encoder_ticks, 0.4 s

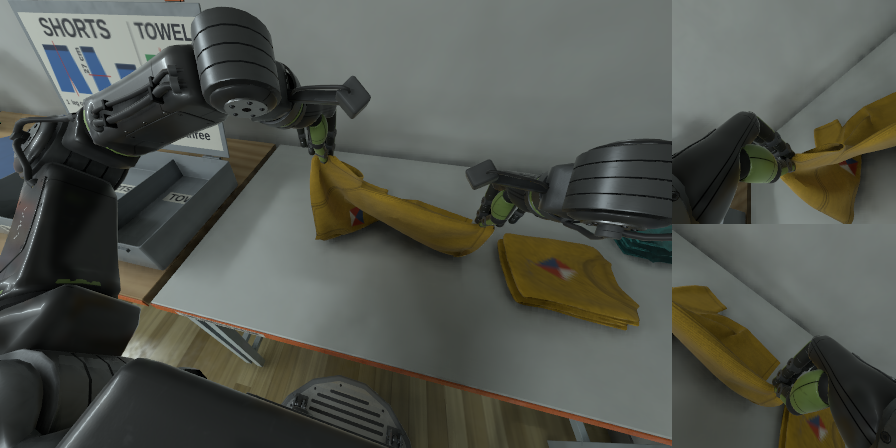R joints 139 46 -125 131 -111 66 -90, 448 -165 162, 15 -1 -99, 99 -2 15, 0, tips 15 42 122, 21 48 125, 6 48 126, -12 47 122, -27 49 110. L joints 99 47 -65 127 63 -96 68, 455 142 247, 26 -2 -96, -96 8 -26, 0, tips 15 -39 126, 22 -52 126, 6 -49 127, -12 -47 122, -27 -49 110. Torso joints 292. Base. Camera 98 21 460, 65 18 -73, 27 -96 0
3624,2574,630,3535,783,2794,1020,0,15,42,122,21,48,125,6,48,126,-12,47,122,-27,49,110,3176,2579,1312,3487,2770,953,2824,0,15,-39,126,22,-52,126,6,-49,127,-12,-47,122,-27,-49,110,292,0,0,2048

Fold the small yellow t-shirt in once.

3633,2578,633,3549,785,2801,1026,0,20,66,109,19,29,116,5,38,120,-12,48,122,-28,50,110,3182,2581,1317,3498,2778,945,2831,0,20,-78,106,19,-31,117,5,-38,120,-12,-48,122,-27,-50,110,292,-25,0,2048
